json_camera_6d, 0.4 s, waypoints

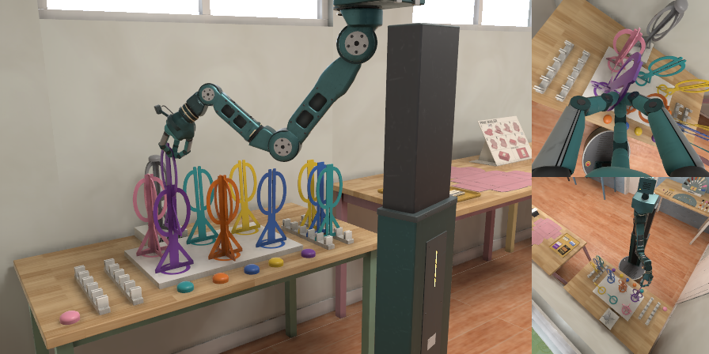R -293 -76 1569, -31 68 67, 84 -14 53, 0, tips 0 -11 151, 5 3 152, -6 3 151. Base. Camera 1416, -2 -97 -22
{"arm": {"position": [-0.293, -0.076, 1.569], "rotation": [-0.450, -0.721, 0.527, 0.838, -0.137, 0.527], "gripper": 0.000, "thumb": [0.000, -0.011, 0.151], "index": [0.005, 0.003, 0.152], "middle": [-0.006, 0.003, 0.151]}, "base": [0.000, 0.000, 0.000]}

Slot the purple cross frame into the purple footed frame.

{"arm": {"position": [-0.292, 0.061, 1.606], "rotation": [-0.449, -0.722, 0.526, 0.838, -0.136, 0.529], "gripper": 0.029, "thumb": [0.002, 0.017, 0.132], "index": [-0.025, -0.007, 0.129], "middle": [0.023, -0.014, 0.125]}, "base": [0.000, 0.000, 0.000]}
